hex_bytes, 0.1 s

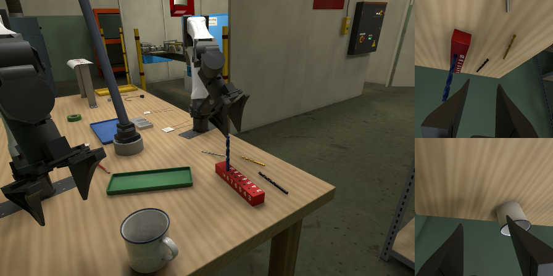R -262 285 359, 32 93 -20, 52 0 85, 75. L 64 296 702, 47 74 -47, 76 -7 65, 48. Camera 1230, -1 41 91, 100 3 0

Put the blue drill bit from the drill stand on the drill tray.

8008008008008008000008067138078257927B05C2
